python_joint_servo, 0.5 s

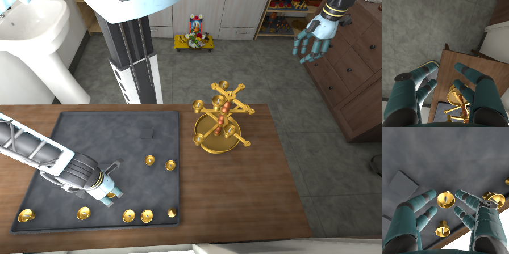R joints 65 71 -115 91 77 -42 23, 361 -416 51, 0 0 -100, 100 9 0, 34, tips 19 -24 131, 19 26 131, -19 25 131, -19 -25 131. L joints 99 64 -109 89 -86 79 -5, 502 379 299, 0 0 -100, 88 -47 0, 32, tips 19 24 131, 19 -24 131, -19 -24 131, -19 24 131. Torso joints 851. Base. Camera 622 -321 686, -36 39 -85, 68 74 5
right.servo_j([1.140, 1.236, -2.006, 1.594, 1.338, -0.741, 0.406])
right.gripper.move(0.034)
right.move_thumb(0.019, -0.024, 0.131)
right.move_index(0.019, 0.026, 0.131)
right.move_middle(-0.019, 0.025, 0.131)
right.move_ring(-0.019, -0.025, 0.131)
left.servo_j([1.730, 1.123, -1.897, 1.545, -1.495, 1.385, -0.083])
left.gripper.move(0.032)
left.move_thumb(0.019, 0.024, 0.131)
left.move_index(0.019, -0.024, 0.131)
left.move_middle(-0.019, -0.024, 0.131)
left.move_ring(-0.019, 0.024, 0.131)
torso.move(0.851)
base.move(0.000, 0.000, 0.000)

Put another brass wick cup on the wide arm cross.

right.servo_j([1.121, 1.191, -2.029, 1.538, 1.355, -0.698, 0.401])
right.gripper.move(0.017)
right.move_thumb(0.019, -0.014, 0.131)
right.move_index(0.019, 0.018, 0.131)
right.move_middle(-0.019, 0.015, 0.131)
right.move_ring(-0.019, -0.015, 0.131)
left.servo_j([1.729, 1.123, -1.898, 1.546, -1.496, 1.383, -0.083])
left.move_index(0.019, -0.025, 0.131)
left.move_ring(-0.019, 0.025, 0.131)
